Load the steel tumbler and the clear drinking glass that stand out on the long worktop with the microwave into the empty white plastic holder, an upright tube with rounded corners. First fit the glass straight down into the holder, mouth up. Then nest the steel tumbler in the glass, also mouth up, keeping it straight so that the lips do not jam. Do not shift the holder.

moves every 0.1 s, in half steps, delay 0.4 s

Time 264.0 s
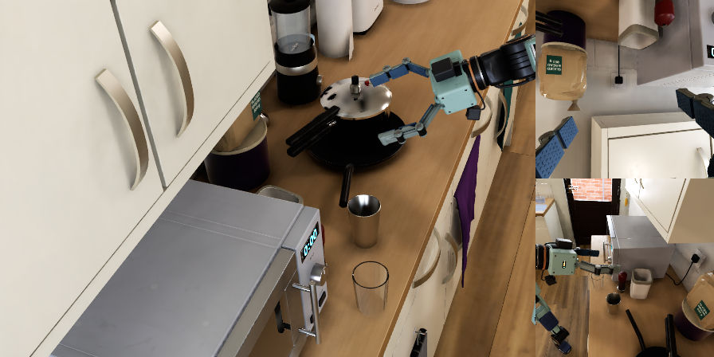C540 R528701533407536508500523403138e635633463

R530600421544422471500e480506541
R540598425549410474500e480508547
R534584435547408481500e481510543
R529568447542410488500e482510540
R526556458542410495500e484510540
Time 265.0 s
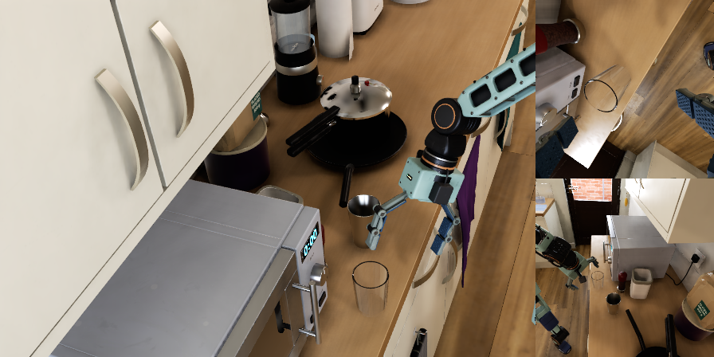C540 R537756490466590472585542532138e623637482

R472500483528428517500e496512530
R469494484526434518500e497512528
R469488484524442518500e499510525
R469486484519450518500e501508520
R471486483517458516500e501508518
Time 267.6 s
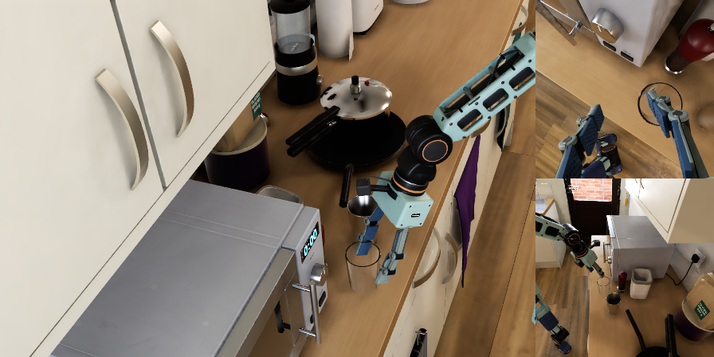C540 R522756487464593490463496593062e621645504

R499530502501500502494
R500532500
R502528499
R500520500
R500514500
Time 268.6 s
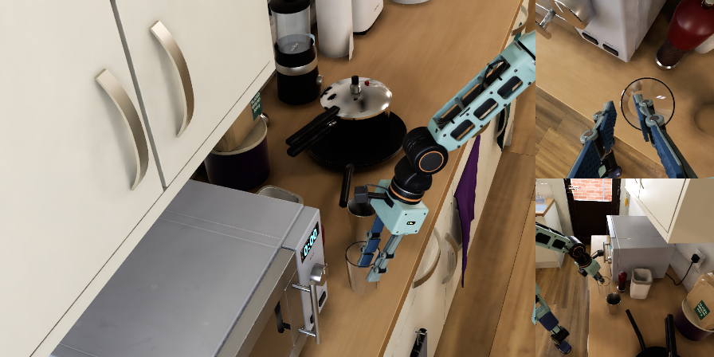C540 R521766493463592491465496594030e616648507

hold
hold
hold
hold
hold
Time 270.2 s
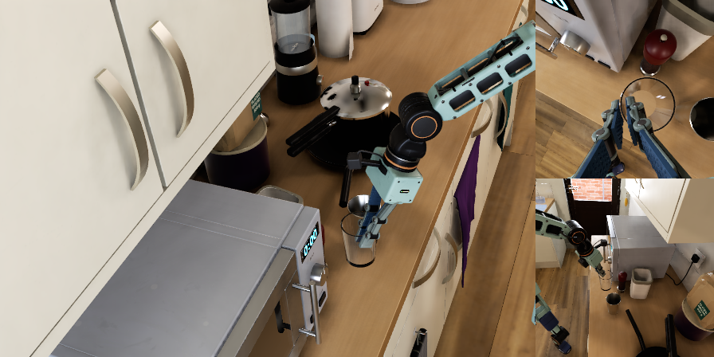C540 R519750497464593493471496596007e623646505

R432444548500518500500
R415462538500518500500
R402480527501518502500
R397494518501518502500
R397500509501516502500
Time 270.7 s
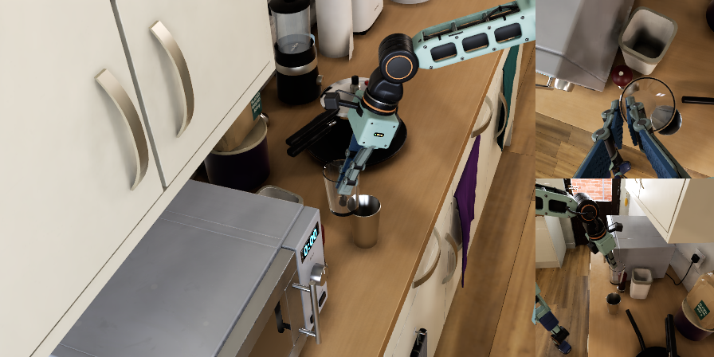C540 R509725513464593497488499599007e622646505

R400502506501514502500
R422504505501510504500
R449504502501506504500
R477500500
R494500500502502501500
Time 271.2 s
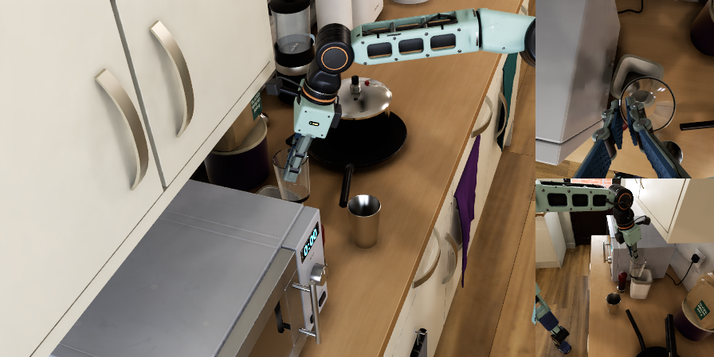C540 R486722519465594501502500600007e598657508

hold
hold
R497516503500502500500
R493534506498504499500
R493552506498504499500e492520517
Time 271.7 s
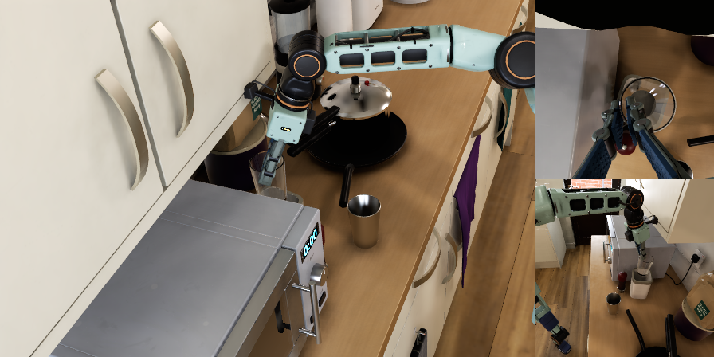C540 R473723519464593503508500600007e586664506

R497560505498504499500
R501564504496502501500
R501564502496500501500
R501562502496500499500
R499560502
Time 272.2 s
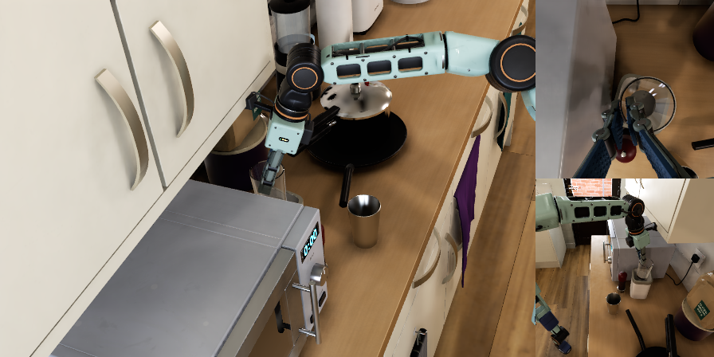C540 R472732520465594503510501599007e584666508

R499550502
R501540502
R502534499499504498500
R500532500498506499500
R498530501498506499500
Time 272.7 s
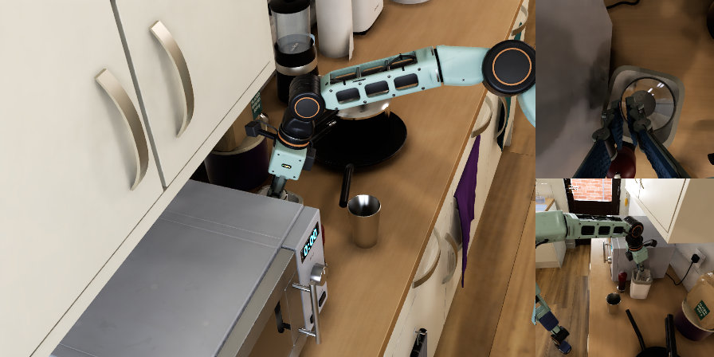C540 R472749521465594500511504599007e583671512

R498530501498506499500
R498526501498506499500
R498522501499506498500
R500514500499506498500
R500510500
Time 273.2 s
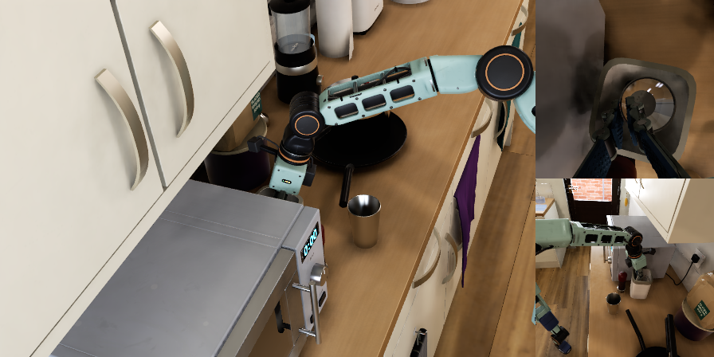C540 R472758521466594500515506599007e582674514

hold
hold
hold
R500500500500500500510
R500500500500500500507
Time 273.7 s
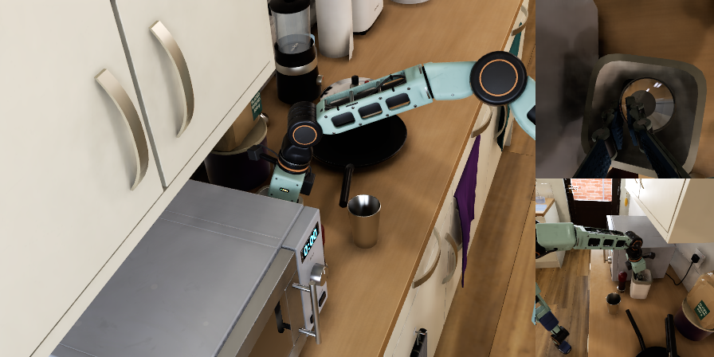C540 R472763521468595500520507598007e580676513

hold
hold
R500498500
R501494502
R501486502501496502500
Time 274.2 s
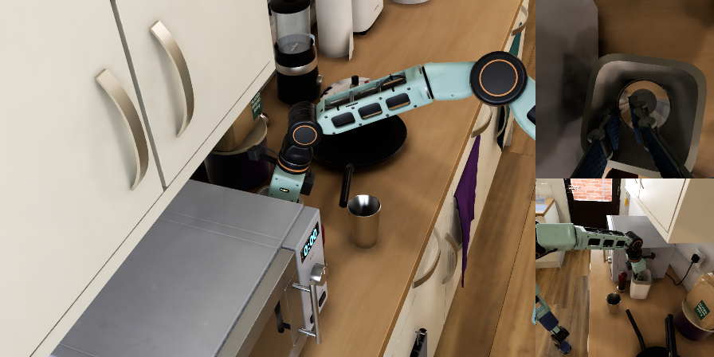C540 R472763521468595500520507598014e579677514

R503476503502494501500
R505466503502492501500e512490505
R502456499504490501500e513488503
R506450500505492503500
R515442500503496503500
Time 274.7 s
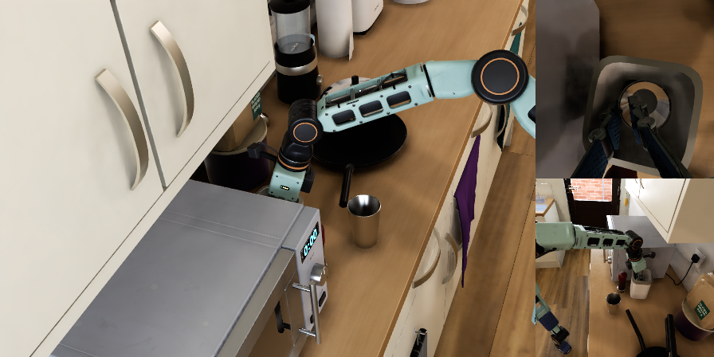C540 R472761522467594500518506598014e580676514

R530438504
R548438508503500503500
R559444511503500503500
R561446510503500503500
R550456509502502501500
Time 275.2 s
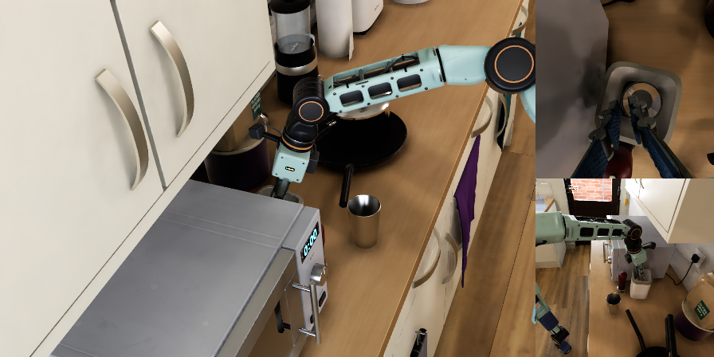C540 R474750522465594501512503599014e585671513

R535470505502502501500
R519484501502500499500
R506494500
hold
hold
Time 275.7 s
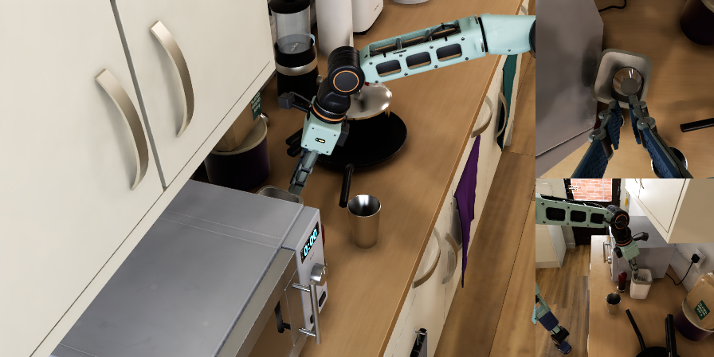C540 R489734524462592505513500599014e601657511

hold
R509502504499500504506
R521504507500498508524
R540508510500496515500e564480505
R553512512502494522534e586476505
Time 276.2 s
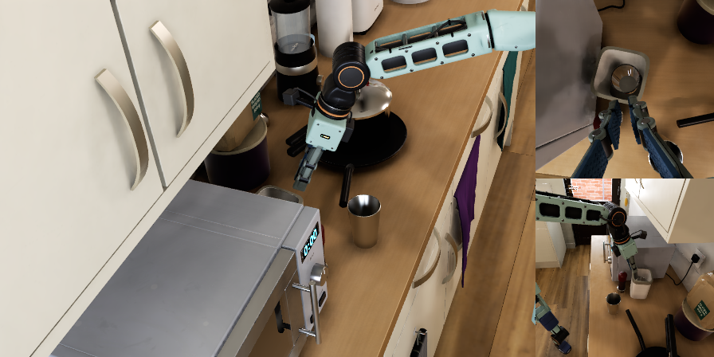C540 R490732524462592505512500599014e603655510

R565520518501494527500
R569528517501492527527
R571542518501492527500
R571552516501492527527
R569558517499494527500
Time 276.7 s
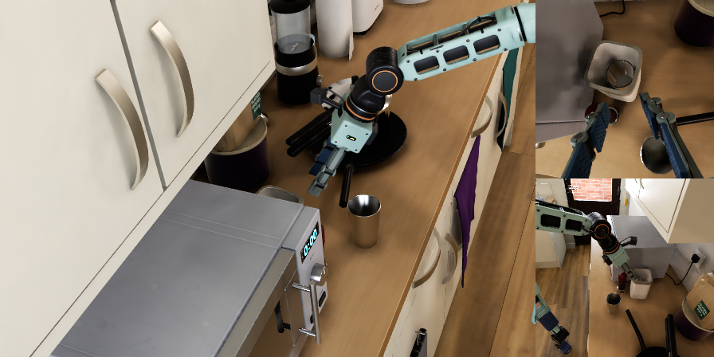C540 R500735527449586505509500600055e616651510

R564558516501494525512
R546544510501494518500
R528526505499496511500
R513512503499498504500
R502504501
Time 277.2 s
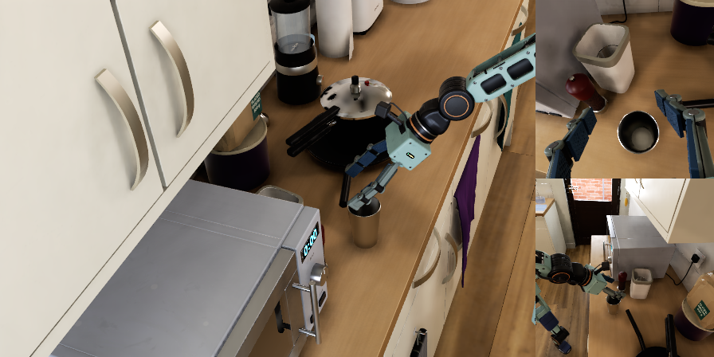C540 R519747531428570502503500600093e641652516

hold
hold
hold
R500502500
R498502501501500502500
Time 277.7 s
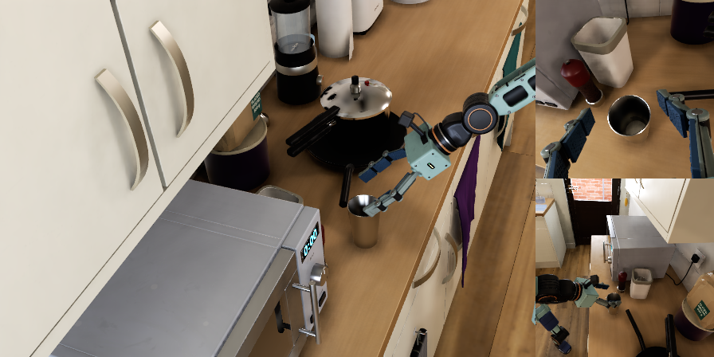C540 R524752532423564500500500600096e651659523

R498504501500500506500
R496506501500502508497
R496508501500502508500
R494508500500500508500
R494508502500500508500
R494508502500500508500
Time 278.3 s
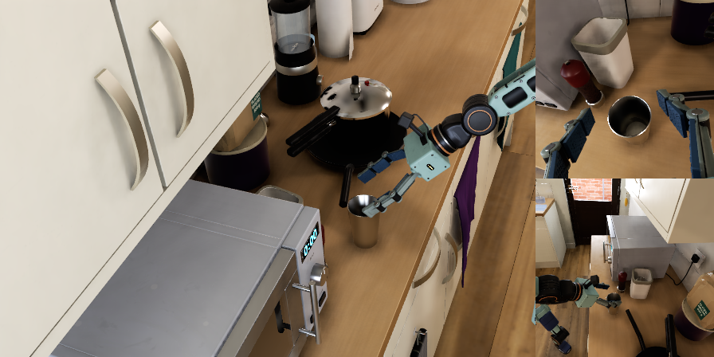C540 R524753532422563500500500600096e651660524

R496510499500500508500
R498510499500500506497
R498510501
R498510501501500502496
R500510500
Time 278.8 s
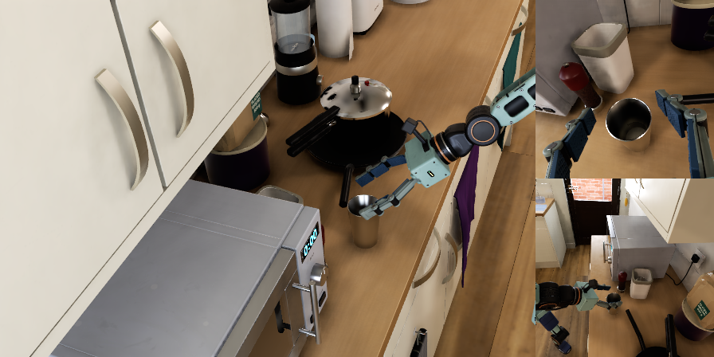C540 R522755533417556501501500600093e651663527

R500510500
R500508500
R500508500
R500506500
R500504500
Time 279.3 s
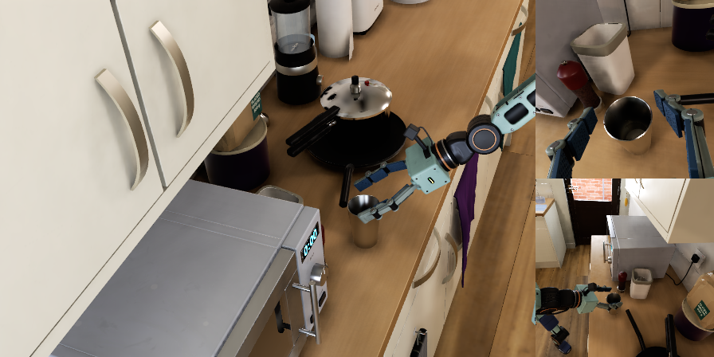C540 R522758532415553501501500600089e650666529

hold
hold
R500500500500500500471
hold
hold
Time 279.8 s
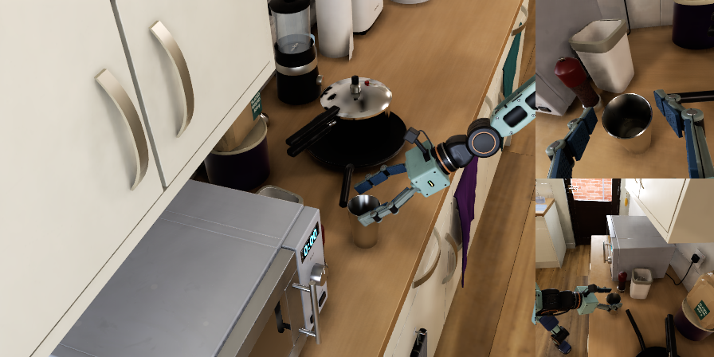C540 R522760532415553501501500600089e649666530

hold
hold
hold
hold
hold
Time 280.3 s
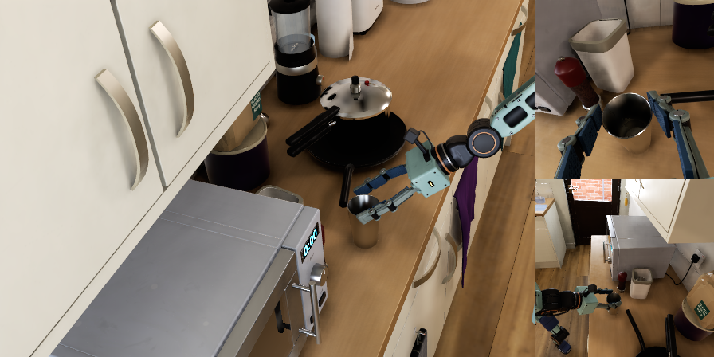C540 R522760532415553501501500600070e649666530

R500488500
R500472500
R500448500500498500500
R496428499500496500500
R490412501498492501500
R483404498499490502500
R479400499501488502500
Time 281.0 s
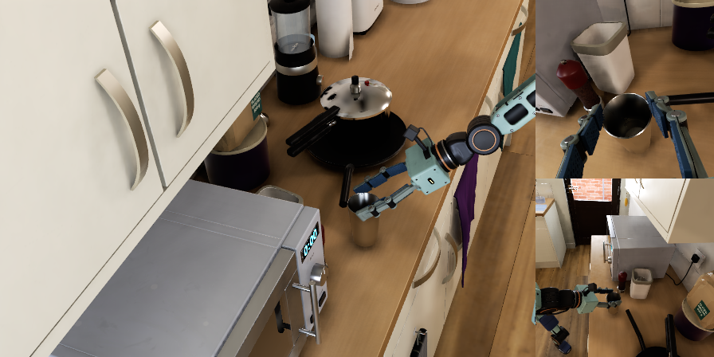C540 R522757532415553501501500600066e650665529

R474406497501486502500
R464422495499488502500
R451438497499490502500
R438456494501492502500
R428474493501492502500
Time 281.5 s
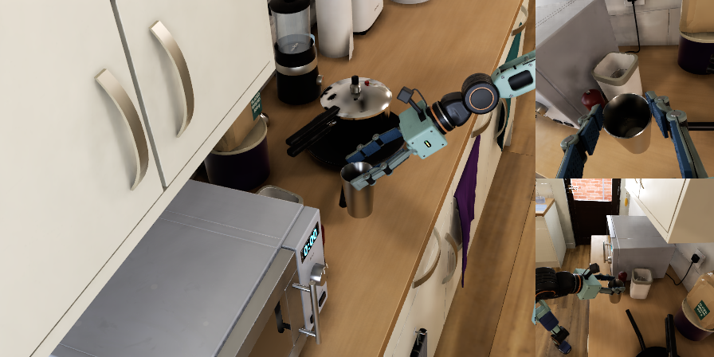C540 R519733532416554495494500600066e660667527

R415490494501494502500
R409500494501496502500
R407506492501496502500
R409508492501496502500
R415510494e415522507
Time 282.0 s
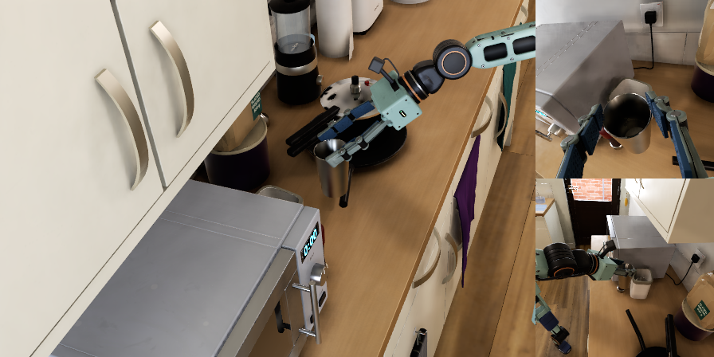C540 R505718531417554486484500599066e650671533

R426516495502498499500
R456530498
R484542500501500502500
R499546502
R501544502
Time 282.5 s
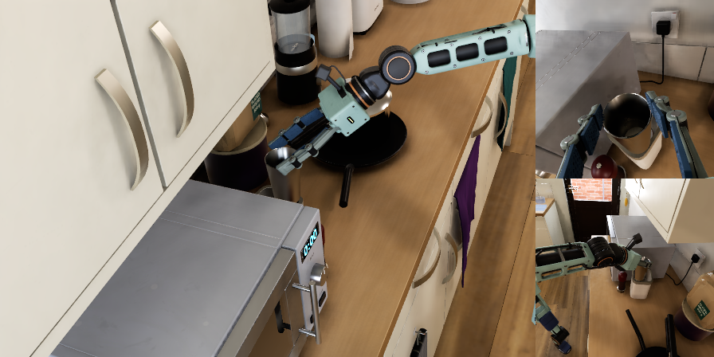C540 R480720529417553482479501598066e625676537

R500534500
R502520499
R502510499
hold
hold
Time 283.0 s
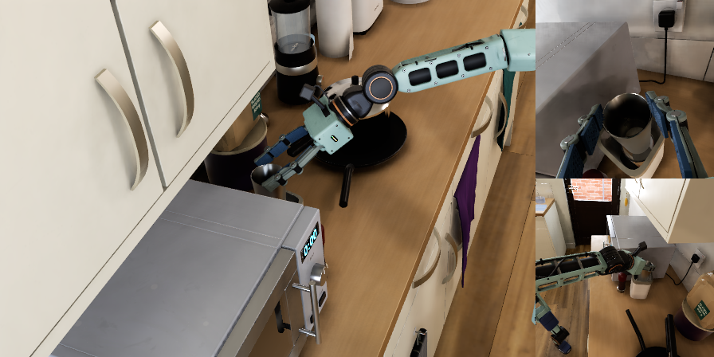C540 R474730529417553481478500598066e619681539

hold
R500500500
R499502498
R499506498
R499510498
R500512500
R500512500
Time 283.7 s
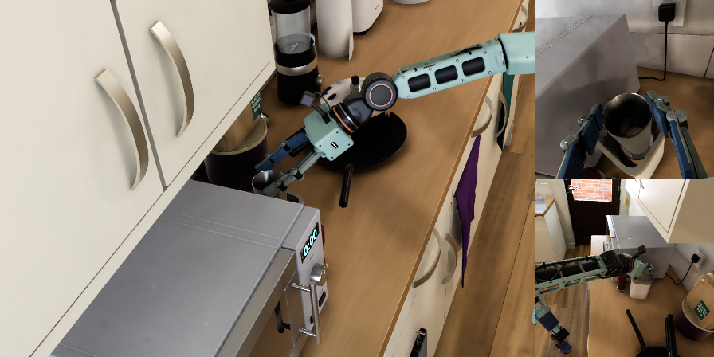C540 R474733529417553481478500598066e618682540

R500510500
R500510500
R500510500
R499510498
R501510498
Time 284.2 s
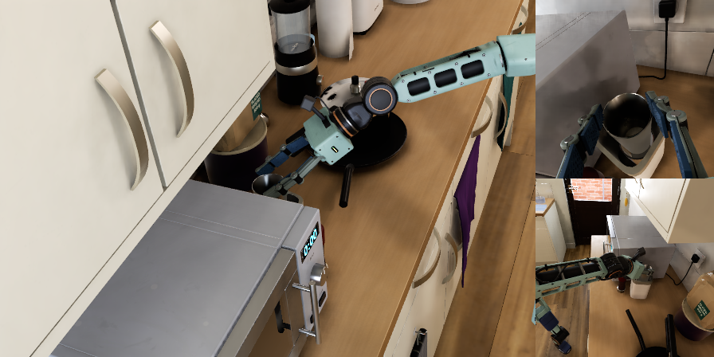C540 R473736529417553481478500598066e618683540

R501510498
R501512498
R499512498
R499510498
R501510498
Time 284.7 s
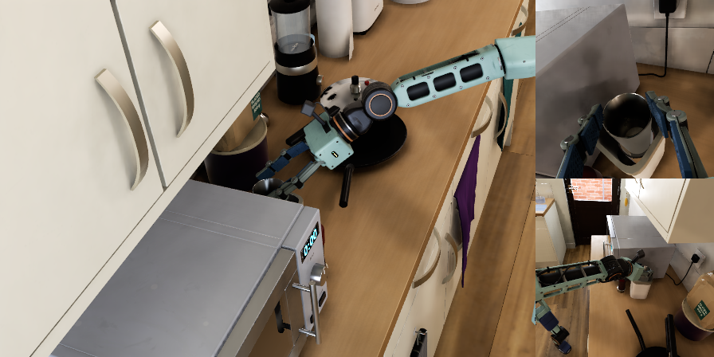C540 R473739528417553481478500598066e618684540

R501510498
R499510498
R499510498
R501512498
R501512498
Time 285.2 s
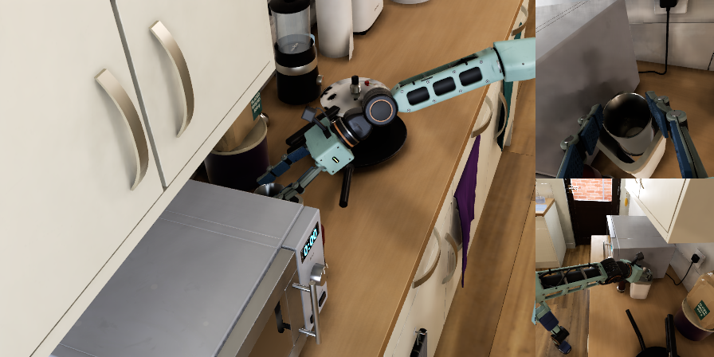C540 R474742528417553481478500598066e617685541

R500510500
R500510500
R502510499
R501510498
R499508498
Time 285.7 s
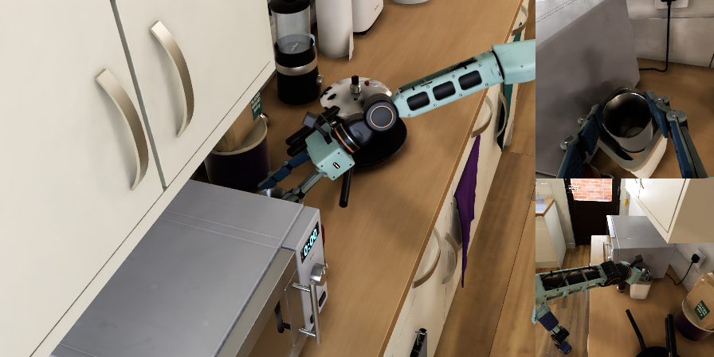C540 R474745527417553481478500598066e617685541

R499504498
R500500500
hold
hold
hold
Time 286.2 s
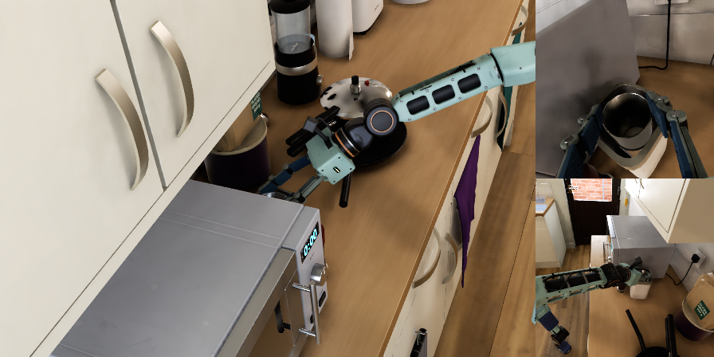C540 R474747527417553481478500598066e616686541

hold
hold
R500500500500500500511
hold
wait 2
R500498500
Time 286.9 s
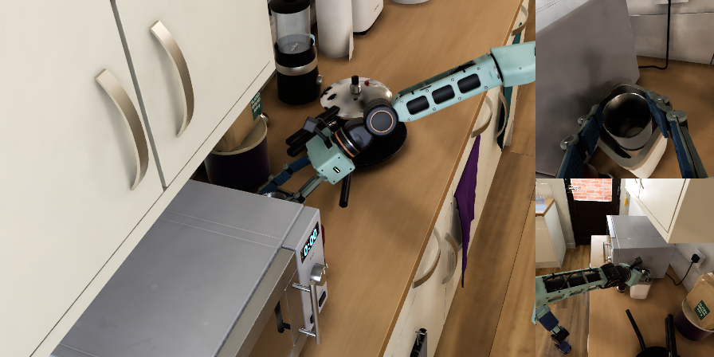C540 R474747527417553481478500598066e616686541

R502492499
R504484499
R510474499
R521464501500500500508
R546462502
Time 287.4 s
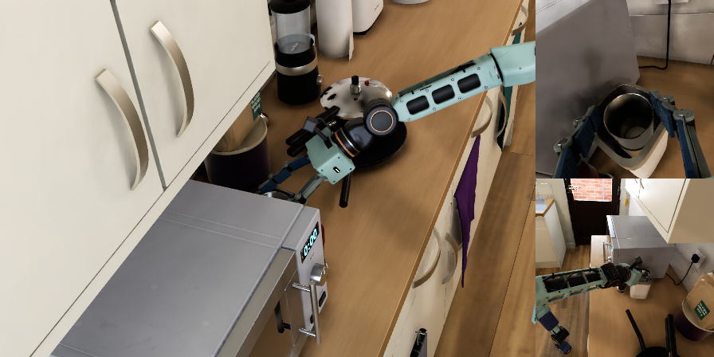C540 R474747527417553481478500598077e616686541

R571464503500500500515
R586468504
R587470501500500500506
R581470501
R573474501498498501503
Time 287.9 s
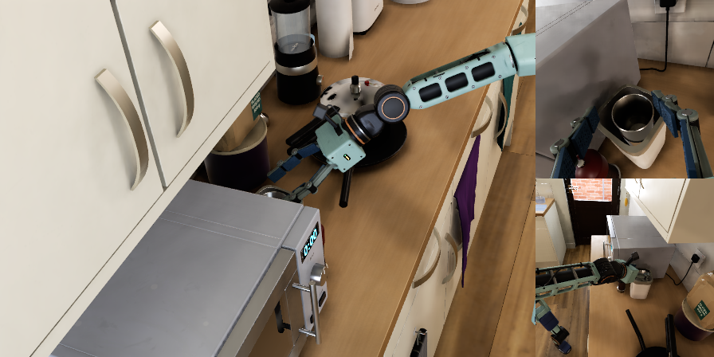C540 R481739527417553482479500598088e623682540

R554482502
R534488501
R515494500
hold
R500500500
